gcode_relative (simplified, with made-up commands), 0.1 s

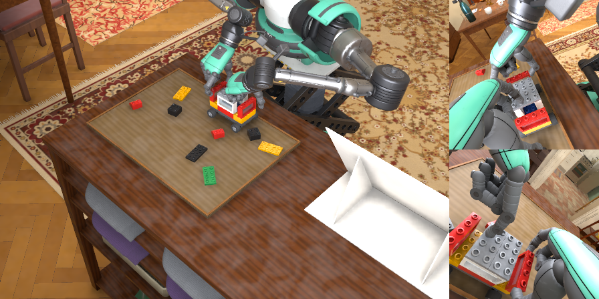R 428 107 910, 1 0 -100, 98 21 1, 38, tips 15 11 114, 15 83 116, 7 45 62, -10 43 56, -22 42 51. L 407 226 944, -29 -7 -95, -25 97 1, 48, tips 15 -4 124, 15 -90 124, 6 -43 75, -10 -40 66, -21 -39 60. Base. Camera 1163 1217 1969, -40 -59 -70, -82 57 -1

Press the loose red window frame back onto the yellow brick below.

T1 G91 G1 X0.4 Y-0.1 Z1.2 A0.0 B0.0 C0.0 S24.4
T1 M100 (thumb) -0.9 -11.0 2.1
T1 M100 (index) -1.4 10.6 3.1
T2 G91 G1 X0.0 Y0.0 Z0.0 A0.0 B0.0 C0.0 S46.9
